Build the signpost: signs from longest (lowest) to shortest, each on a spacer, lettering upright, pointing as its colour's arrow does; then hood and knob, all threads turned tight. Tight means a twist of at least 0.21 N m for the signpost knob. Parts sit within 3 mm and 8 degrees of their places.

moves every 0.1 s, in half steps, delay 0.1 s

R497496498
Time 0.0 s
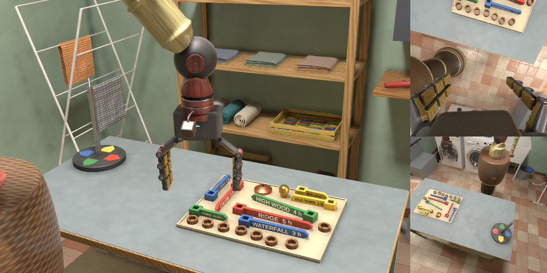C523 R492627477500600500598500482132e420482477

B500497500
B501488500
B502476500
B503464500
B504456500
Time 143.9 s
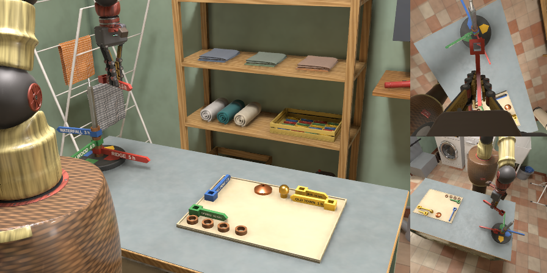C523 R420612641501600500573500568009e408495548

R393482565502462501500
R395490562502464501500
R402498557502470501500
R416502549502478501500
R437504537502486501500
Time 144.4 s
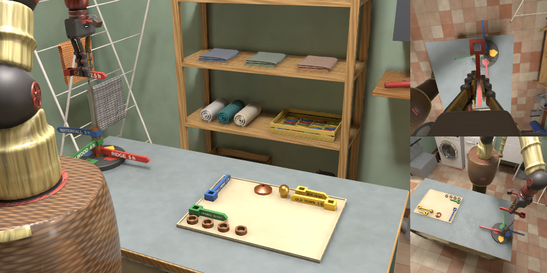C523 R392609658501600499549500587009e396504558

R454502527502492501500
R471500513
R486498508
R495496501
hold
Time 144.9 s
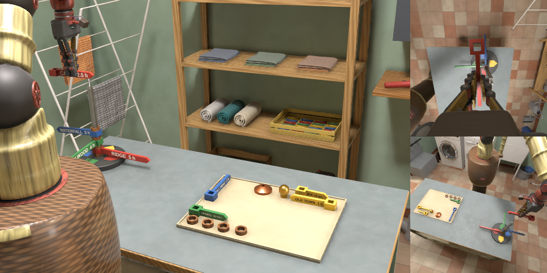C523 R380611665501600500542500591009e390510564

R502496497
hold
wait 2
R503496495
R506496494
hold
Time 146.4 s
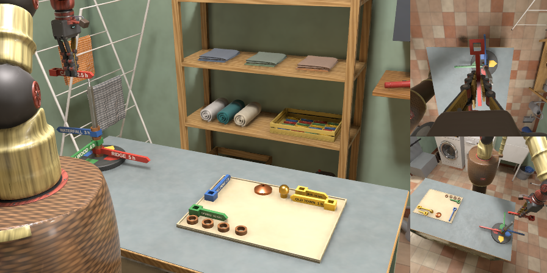C523 R381611665501600500542500591009e391510564

R585500489
R597500489
R595504488500498500500
R579510491
R558518492
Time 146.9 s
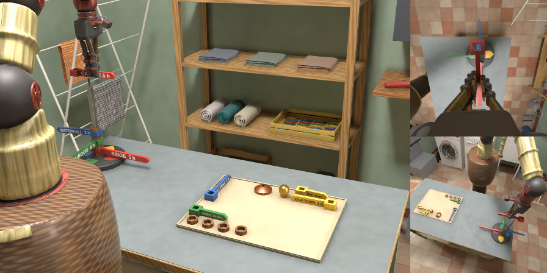C523 R402611663500600500542500591009e401508562

R531528495
R514532496
R503528495
R502518497
hold
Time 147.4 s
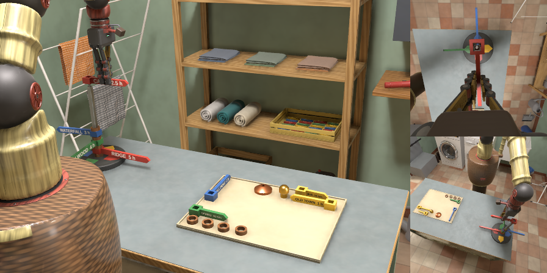C523 R410619663500600500542500591009e404511564

R503500495
hold
hold
hold
R499500497
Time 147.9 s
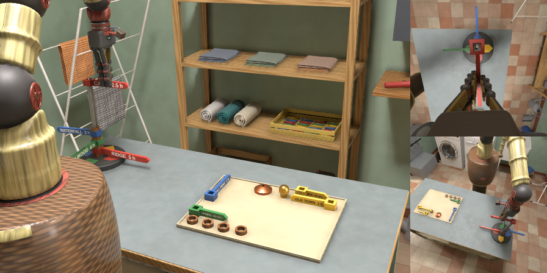C523 R410620662500600500542500591009e404511564

R499504497
R499508497
R501508498
R502506497
R502504497
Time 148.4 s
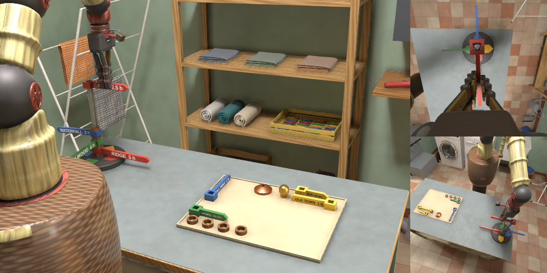C523 R409623663500600500542500591009e404512565

R502502497
hold
hold
hold
R502502497
R502512497
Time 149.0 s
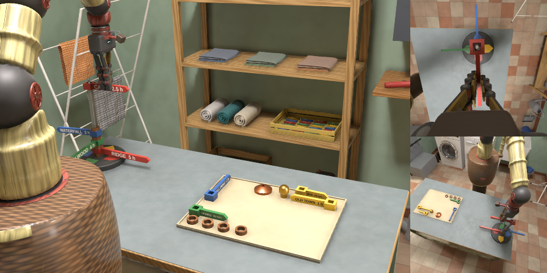C523 R410624663501600500542500591009e404513565

R502532497
R502550497
R503570495
R503582495
R502586497
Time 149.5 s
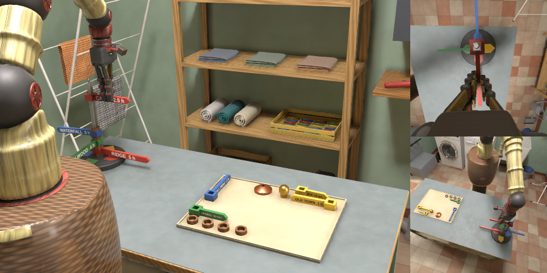C523 R410636663500600500542500591009e404518568

R500586496
R500576496502500501500
R502568497
R502550497
R502534497
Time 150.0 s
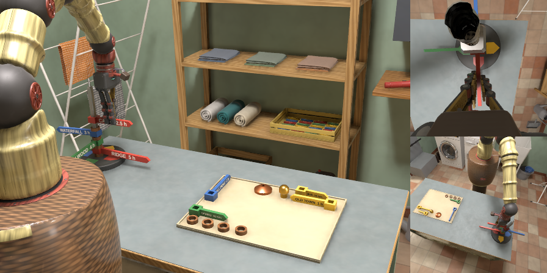C523 R410657663500600500542500591009e405530573

R502518497
R500508496
hold
hold
R502498497
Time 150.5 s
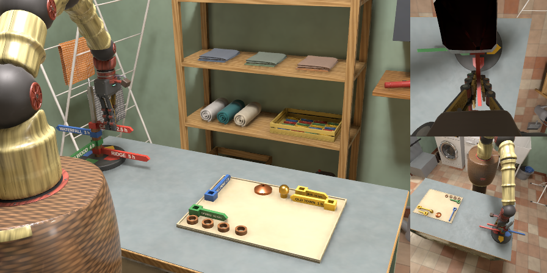C523 R410661662500600500542500591009e405533574

hold
R502498497500500500521
hold
hold
hold
hold
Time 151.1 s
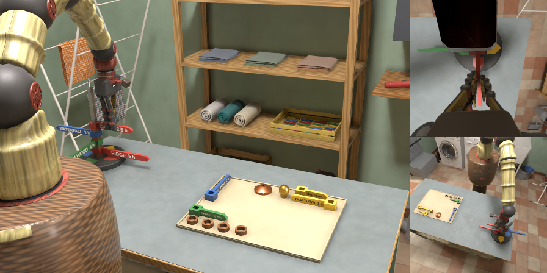C523 R410661662500600501542500591009e405533574

hold
hold
hold
hold
hold
R502486497
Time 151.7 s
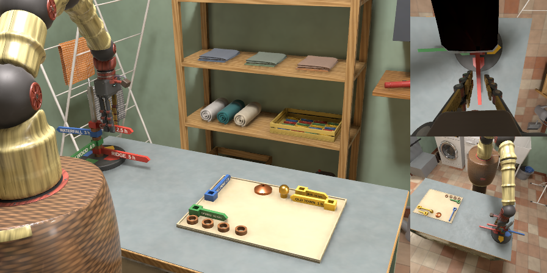C523 R410662662500600500542500591030e405533574

R503474495
R512458486
R523450472
R542450451
R559460430498500499503
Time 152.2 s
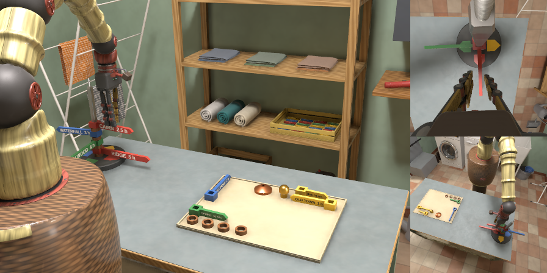C523 R413654659500600501542499591030e406527571

R575476414498498499500
R585488406499498502505
R588496401
R589498399498500499504
R587498398
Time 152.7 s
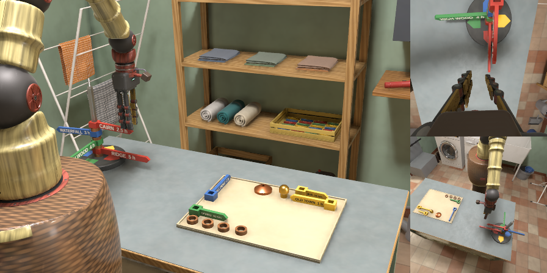C523 R432650637499600501541500591036e416512559

R586498400498498499500
R586500400
R587502398498498499503
R587506398
R586510400
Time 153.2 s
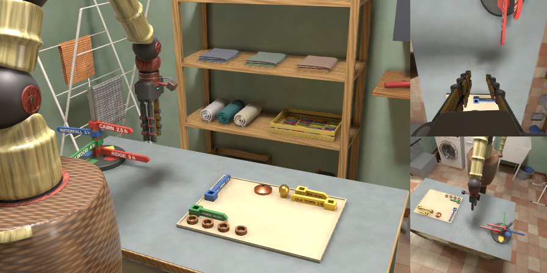C523 R455651611500600501540500592039e427504546

R585514401
R585518401498500499503
R585524401498498499500
R584528403
R583532405
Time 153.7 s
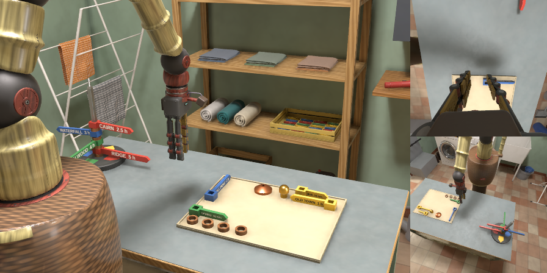C523 R477656586499600500539500592042e440502536

R581536404499500497503
R580538405
R579542407498498499500
R577542411
R572544415
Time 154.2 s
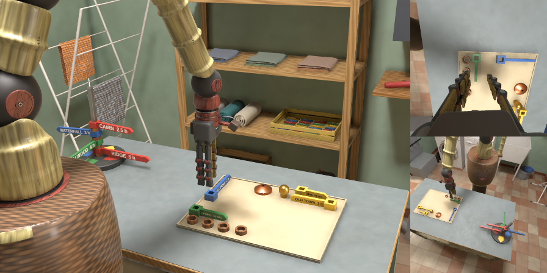C523 R498667562499600500538500592045e456507526

R566542422
R559542430499500497500
R548536440
R540530451
R526522467
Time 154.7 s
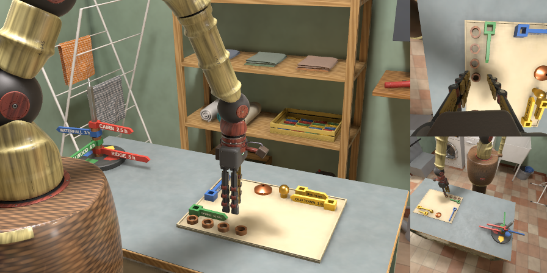C523 R513677544499600500538500592045e470516518

R516514480
R508504491
hold
hold
hold
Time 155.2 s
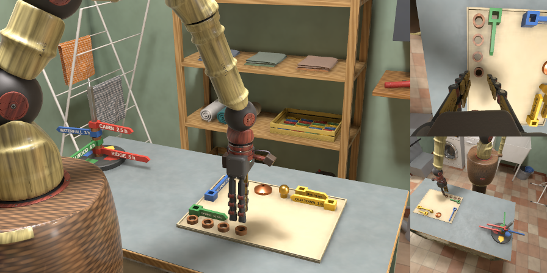C523 R517680540500600500538500592045e474519516

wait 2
R496498500
hold
R494496499
R496496500
hold
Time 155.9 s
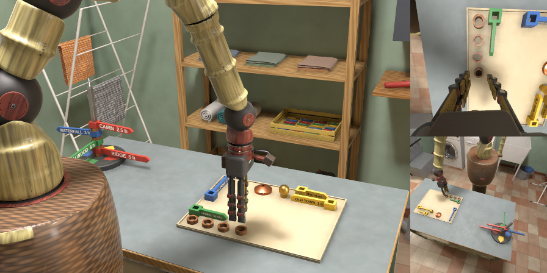C523 R516681540500600500538500592045e473519516

hold
R498502499
R497510498
R497524498
R497538498
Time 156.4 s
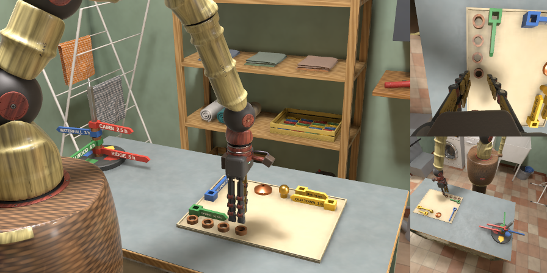C523 R516682540500600500538500592045e474520516

R497544498
R498542499
R497530498
R497516498
hold
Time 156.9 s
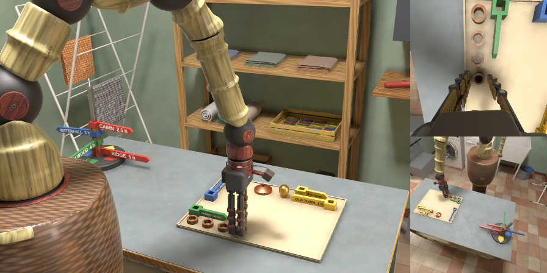C523 R516692540499600500538501592045e478528518

R497498498
R497498498500500500484
hold
hold
hold
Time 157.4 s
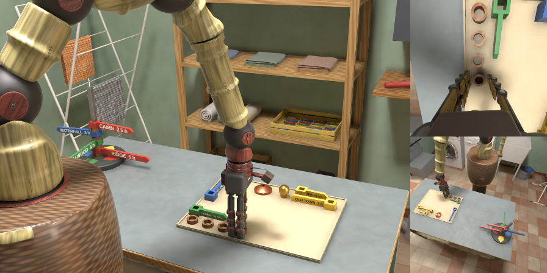C523 R516693540500600500538501592044e478529519

hold
hold
hold
hold
R498486499
R498472499
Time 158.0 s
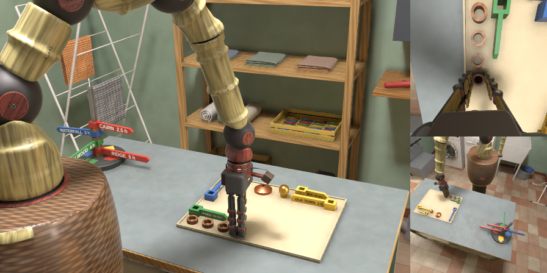C523 R516693540500600500538500592032e478529519

R495450501
R488432505
R471418513
R453412521
R429414535
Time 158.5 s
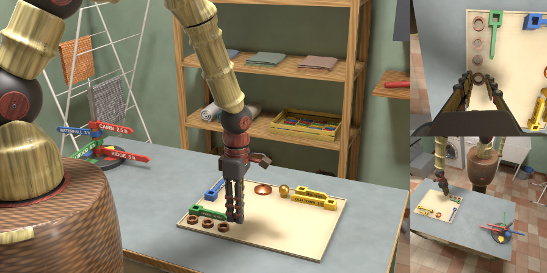C523 R513681542500600500538500592032e472518517

R411420546
R398426552
R394428552
R393428553501502503500
R393428553
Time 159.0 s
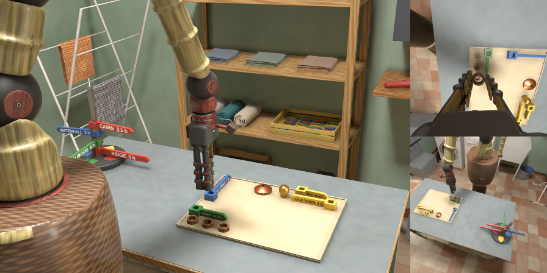C523 R491661553501600499538500592032e452501520

R393428553
R392430555
R392430555
R392430558
R397430563502502501500
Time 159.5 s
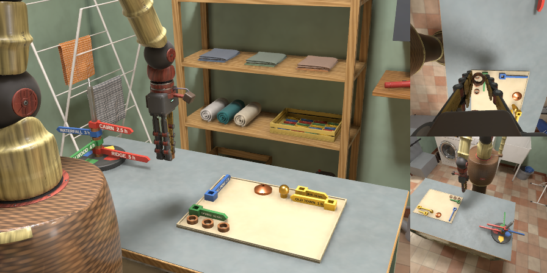C523 R464644567501600500539500592032e430488519

R398432568
R403434576
R408438583
R416442593
R421446600
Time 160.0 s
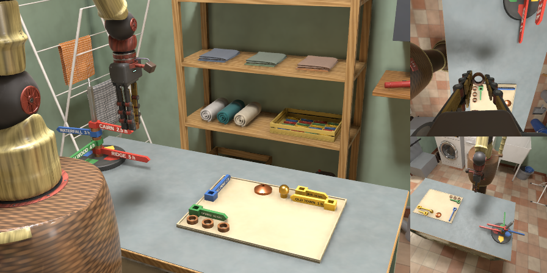C523 R439627585501600500540499592032e415481518

R431448608501502503500
R437454613
R445458619
R449462623
R454464624
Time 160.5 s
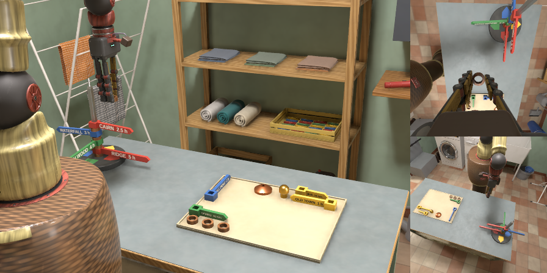C523 R421615613501600499541500591032e408484530

R454468624502502501500
R450472622
R444478620
R436484615
R429492607
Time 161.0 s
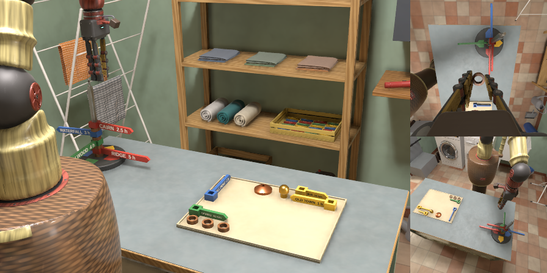C523 R408607645500600499542501591032e403495550

R425498593
R429504579
R442504561
R459504543
R476500525
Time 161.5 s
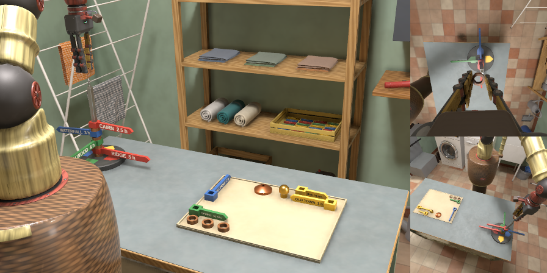C523 R390608669501600499542501591032e395513567

R489500512502502501500
hold
R499498497
hold
hold
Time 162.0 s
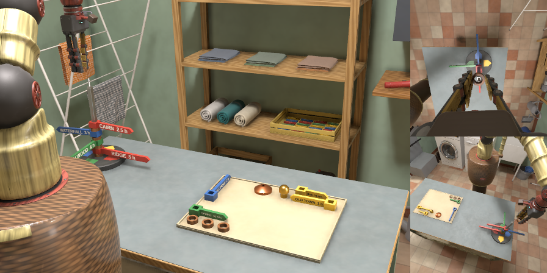C523 R386608673500600500542500591032e393517570

hold
hold
R505496496
R506496494
R506496494
hold
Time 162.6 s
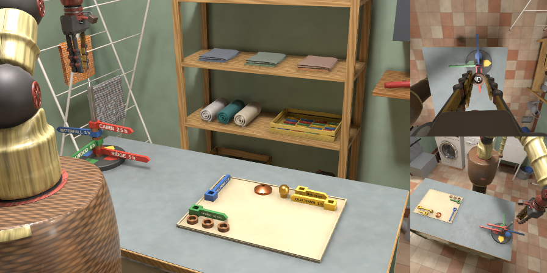C523 R386608673500600500542500591032e393517570

hold
hold
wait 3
R512502491
R521510487
R527524486
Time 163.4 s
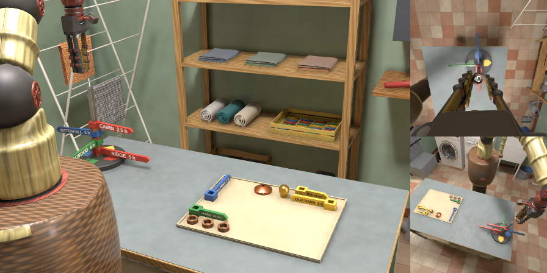C523 R387609673500600500542500591032e393517569

R526532487
R516538488
R506534494
R500524496
R500514496
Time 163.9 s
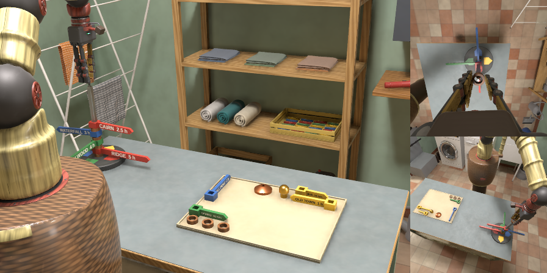C523 R391618671500600500542500591032e395518569

R503504495
R503500495
hold
hold
hold
R502500497
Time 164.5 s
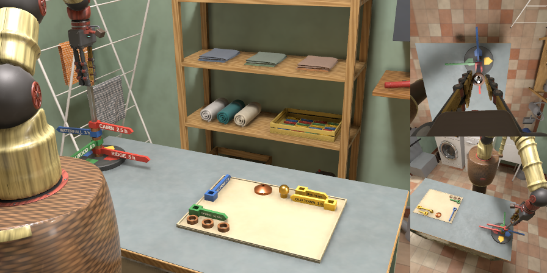C523 R391620671500600500542500591032e395519570

R502504497
R502506497
R502508497
R502508497
R503506495
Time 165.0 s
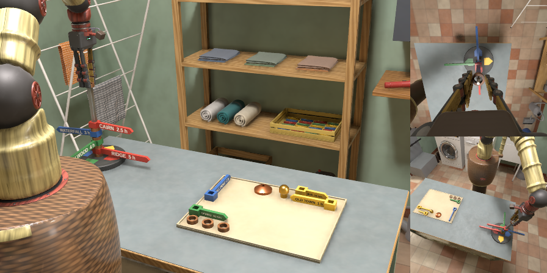C523 R391622671500600500542500591032e395520570

R502502497
hold
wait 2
R502500497
R502506497
R503516495502500504500
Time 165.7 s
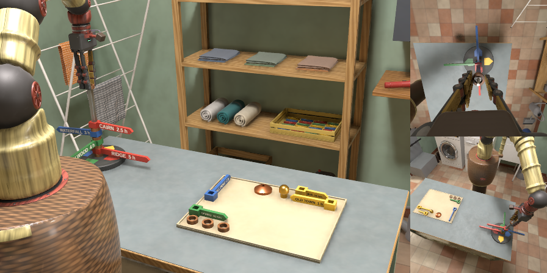C523 R391623671500600500542500591032e395520571

R503526495506500510500
R506534494510500522500
R508538493514500531500
R509540492517500538500
R508542493519500539500
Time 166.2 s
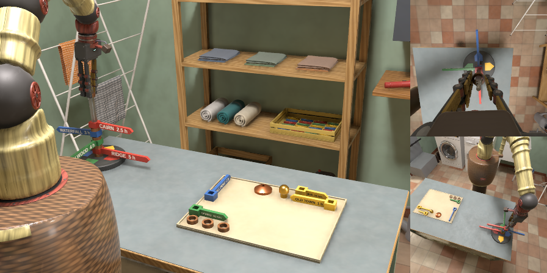C523 R392632671487599506542500591032e400520569

R508548493517500535500
R506556494513500529500
R503564495508500518500
R503568495504500509500
R502554497
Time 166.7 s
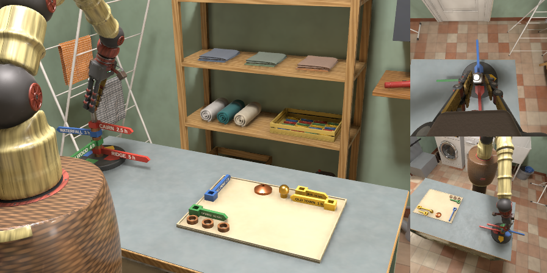C523 R393645670462591518542500591032e410525569

R500532496
R500510496
hold
hold
hold
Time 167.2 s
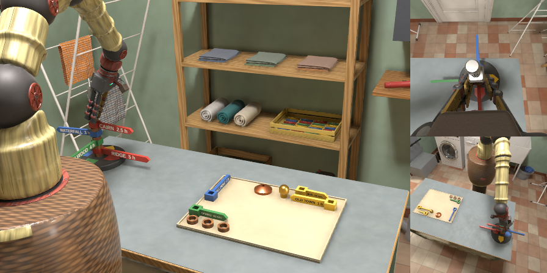C523 R393654670461590518542500591032e411530571

R502500497
R502506497
R502508497
R502510497
R502508497
R502496497
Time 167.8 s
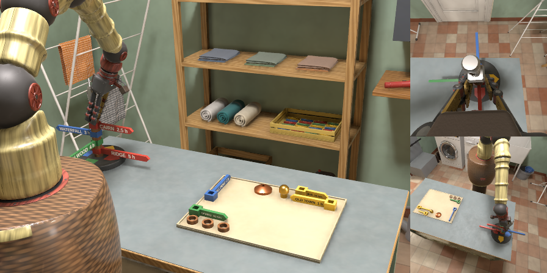C523 R393656670461590518542500591032e411531572

hold
hold
hold
hold
hold
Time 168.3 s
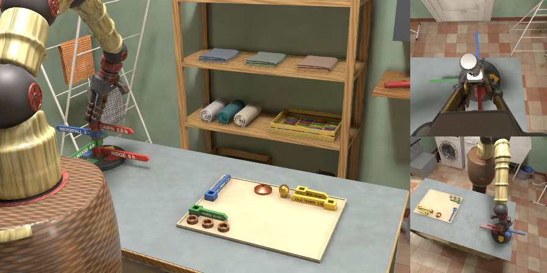C523 R393656670461590518542500591032e411532572

R500494496500500500514
hold
hold
hold
hold
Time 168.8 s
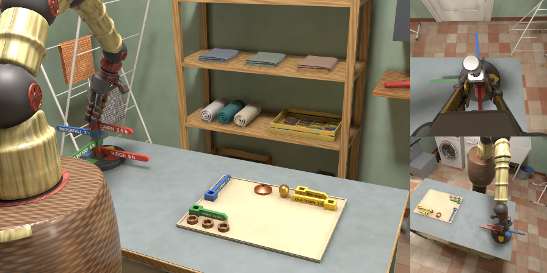C523 R393655670461590518542500591033e411531572

hold
hold
hold
R510492494
R520486489
R537476480500502500500
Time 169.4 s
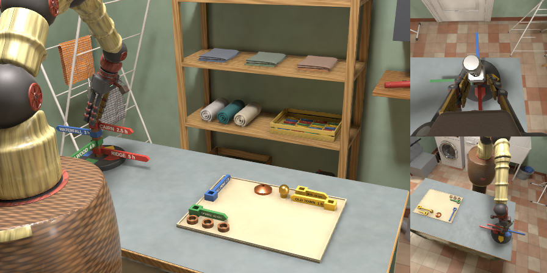C523 R394655670461590518542500591046e411531572

R555470472500504500500
R577468463499514497500
R591472455497524494497
R605480447493538492500
R615490442491548488495
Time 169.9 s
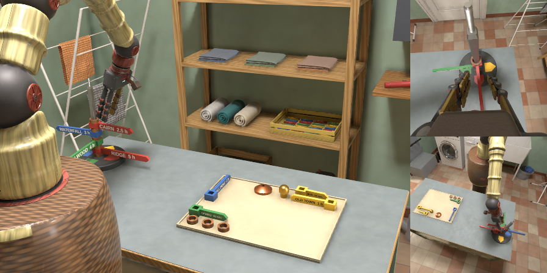C523 R409649663464591521551500586046e417522565

R620498440489556487500
R623502439486560488496
R623508439485562489500
R623512439483562490500
R621518438482562492500
